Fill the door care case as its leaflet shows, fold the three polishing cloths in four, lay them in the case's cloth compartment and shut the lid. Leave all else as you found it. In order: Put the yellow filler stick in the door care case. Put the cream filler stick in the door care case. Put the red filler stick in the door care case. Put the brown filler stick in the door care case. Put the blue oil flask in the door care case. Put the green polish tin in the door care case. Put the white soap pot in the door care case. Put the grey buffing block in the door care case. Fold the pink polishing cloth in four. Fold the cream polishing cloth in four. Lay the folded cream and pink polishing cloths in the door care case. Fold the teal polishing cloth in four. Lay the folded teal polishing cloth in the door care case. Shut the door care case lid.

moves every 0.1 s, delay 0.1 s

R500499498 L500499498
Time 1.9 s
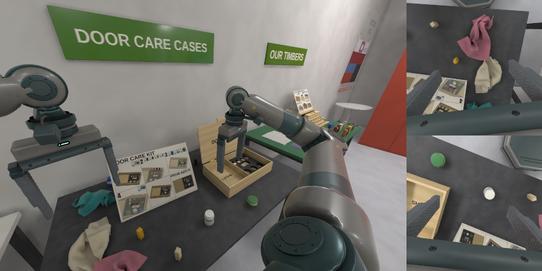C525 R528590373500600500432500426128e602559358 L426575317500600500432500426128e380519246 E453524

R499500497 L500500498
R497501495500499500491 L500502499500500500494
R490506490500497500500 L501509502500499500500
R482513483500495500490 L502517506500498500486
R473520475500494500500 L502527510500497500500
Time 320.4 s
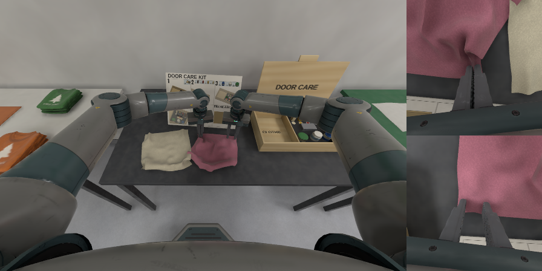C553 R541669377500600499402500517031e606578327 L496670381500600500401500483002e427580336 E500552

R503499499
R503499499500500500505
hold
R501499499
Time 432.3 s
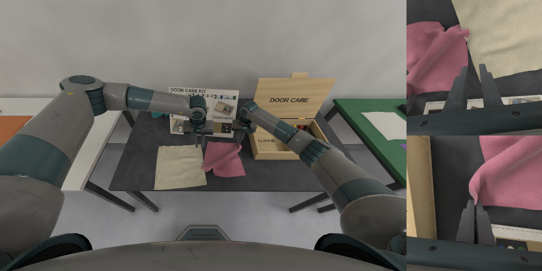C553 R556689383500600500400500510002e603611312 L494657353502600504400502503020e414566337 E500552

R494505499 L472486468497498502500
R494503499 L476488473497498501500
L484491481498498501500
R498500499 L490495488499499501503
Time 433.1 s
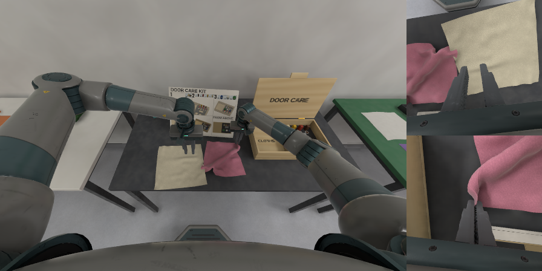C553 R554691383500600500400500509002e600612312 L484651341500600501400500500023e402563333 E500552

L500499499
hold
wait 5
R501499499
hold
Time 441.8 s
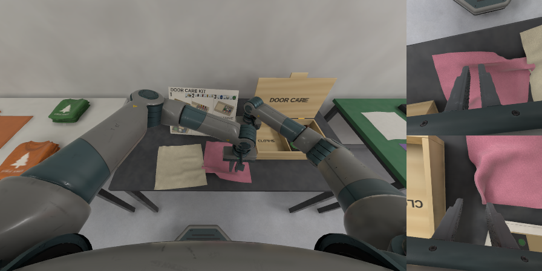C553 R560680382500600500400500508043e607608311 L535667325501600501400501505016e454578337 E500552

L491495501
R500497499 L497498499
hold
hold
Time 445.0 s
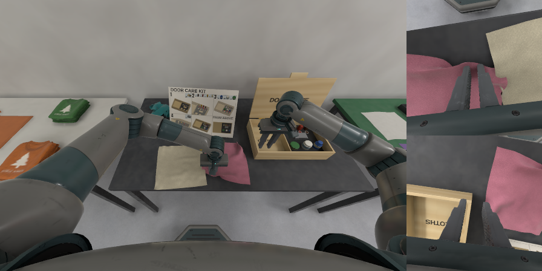C553 R575649348500600501400500500030e638595292 L512691331500600500400500500013e434590334 E500552

L499500498
hold
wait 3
L499500499
hold
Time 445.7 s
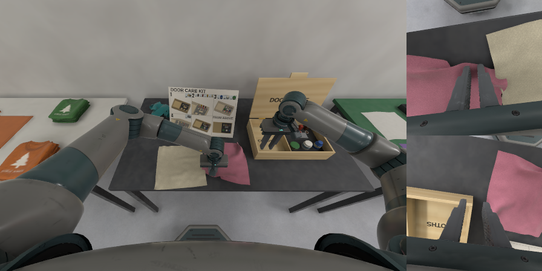C553 R576649346500600500400500500030e639594291 L512691330500600500400500500013e434591333 E500552

L499501499
L499501499
L499502498
L498502495
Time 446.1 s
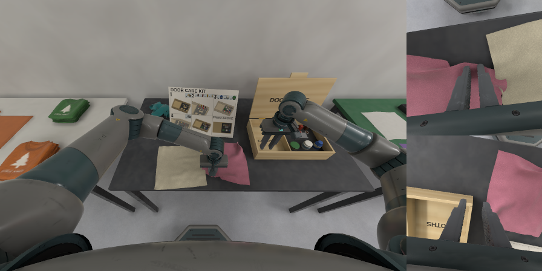C553 R576649346500600500400500500030e639594291 L512692330500600500400500500013e434591333 E500552

L498502493
L497501492
L497501492
L496501492
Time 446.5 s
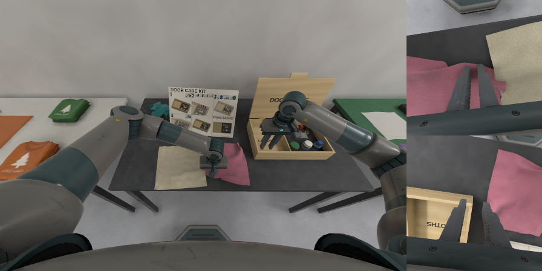C553 R576649346500600500400500500030e639594291 L512692329500600500400500500013e434592333 E500552

L496501492
L496501491
hold
hold
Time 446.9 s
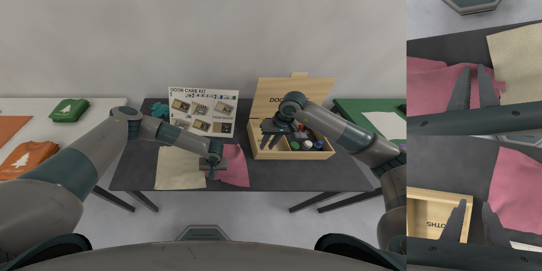C553 R576649346500600500400500500030e639594291 L511692327501600501400501500013e433592333 E500552

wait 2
L498497499
L497492498
L493480499500500501500
L488469501500499501504
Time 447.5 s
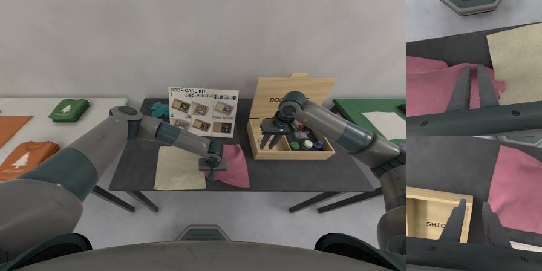C553 R576649346500600500400500500030e639594291 L511691326500600500400500500013e432591333 E500552

L478462505
L467463507499500500504
L456466509
L450469510499500500504
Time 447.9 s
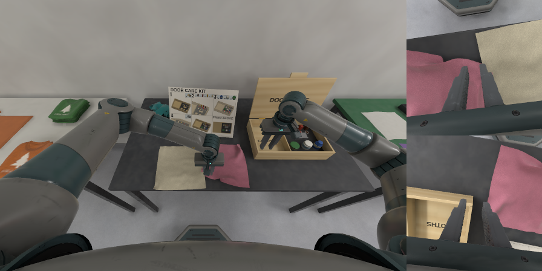C553 R576649346500600500400500500030e639594291 L505680327500600500400500500021e425584335 E500552

L447470510
L446471511500500501504
L446471511
L446472510500500501505
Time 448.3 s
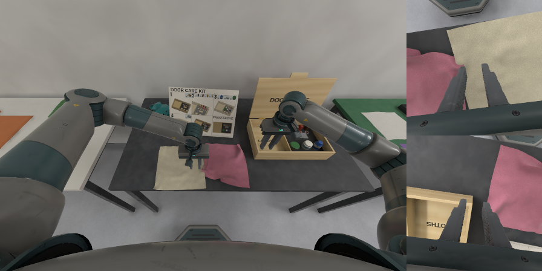C553 R576649346500600500400500500030e640594291 L488670331500600500400500500029e408574334 E500552

L446472511
L446472510500500500504
L449474510e455473479
L455476508
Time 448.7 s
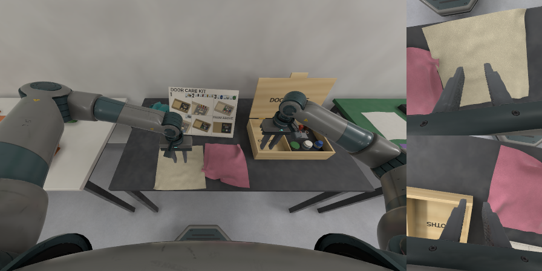C553 R576649346500600500400500500030e640594291 L470661335499600500400499500038e390565328 E500552

L467483506
L479489503
L490494502
hold
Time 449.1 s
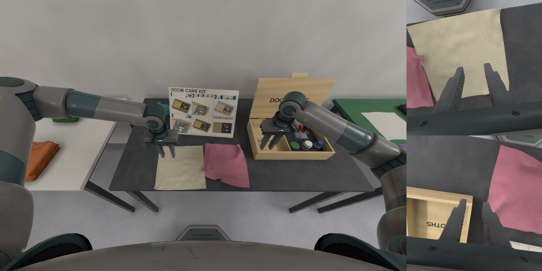C553 R576649346500600500400500500030e640595291 L457655338500600500400500500038e379559322 E500552

hold
hold
hold
hold
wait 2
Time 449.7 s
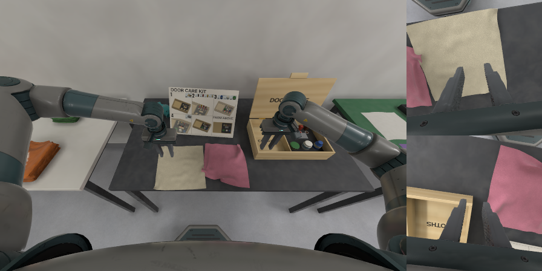C553 R576649346500600500400500500030e640595291 L456654338499600500400499500038e378558321 E500552

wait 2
R499500498
R497501496499501501500
R495502494497503502500
R493503491496504503500e499500502
R491505489495506504500e500498502
R489506486493507505500e501498501
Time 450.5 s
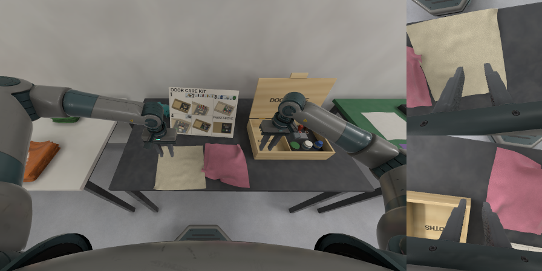C553 R575650345498600498400498503030e639595291 L456654338499600500400499500038e378558322 E500552

R486506484492509506500e500499501
R484506481490511507500e499500501
R482506479488513508500e500500500
R480506477486514509500e500499500
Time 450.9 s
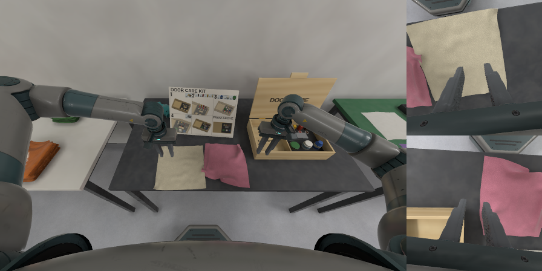C553 R571652340491599489401492513030e640594291 L456654338499600500400499500038e378558322 E500552

R479505475485516509500e500499500
R477503474483518509500e501499500
R475501473481520508500e501499500
R474498473479523508500e501499500
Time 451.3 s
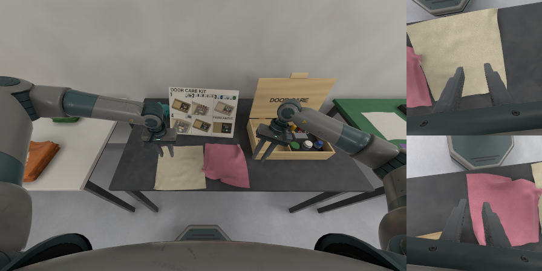C553 R564654332478594475406487533030e641594290 L456654338499600500400499500038e378558321 E500552

R473496473477524508500e501499499 L500499499
R472493475474526508500e501499499
R471490477472528507500e501499499
R471487481470530506500e501499499
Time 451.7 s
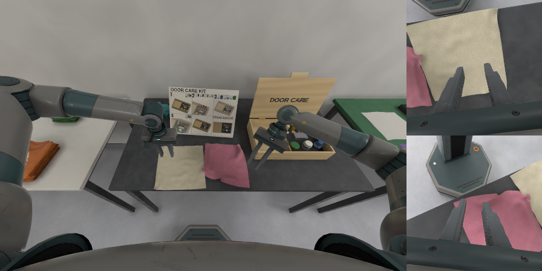C553 R555654323461583460421491560030e641593290 L456654338499600500400499500038e378558322 E500552

R470484485467532505500e502499498
R470481491465533504500e502499498
R470479498463534504500e502499498
R470478506461536504500e502499497
